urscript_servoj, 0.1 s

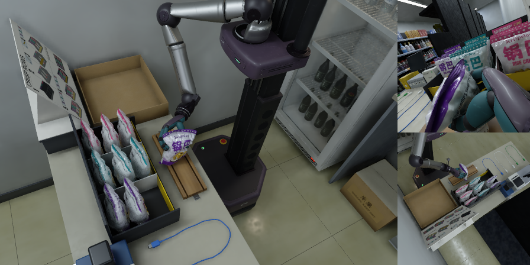R joints 41 108 26 100 -75 -60 29, 437 182 923, 18 90 -39, 96 -7 28, 68, tips 16 0 124, 21 84 126, 4 81 125, -12 78 122, -27 78 109. Torso joints 930. Base. Camera 724 840 1896, -32 -55 -77, -91 42 8
servoj([0.7133, 1.8896, 0.4517, 1.7376, -1.3132, -1.0536, 0.5085])
rq_move(75)
set_thumb([0.016, 0.000, 0.124])
set_index([0.021, 0.084, 0.126])
set_middle([0.004, 0.081, 0.125])
set_ring([-0.012, 0.078, 0.122])
set_little([-0.027, 0.078, 0.109])
set_torso([0.930])
set_base([0.000, 0.000, 0.0000])

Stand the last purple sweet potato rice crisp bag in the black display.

servoj([0.7127, 1.8874, 0.4538, 1.7383, -1.3102, -1.0509, 0.5087])
rq_move(114)
set_thumb([0.015, 0.004, 0.125])
set_index([0.021, 0.083, 0.126])
set_middle([0.004, 0.083, 0.125])
set_ring([-0.012, 0.079, 0.122])
set_little([-0.027, 0.081, 0.109])
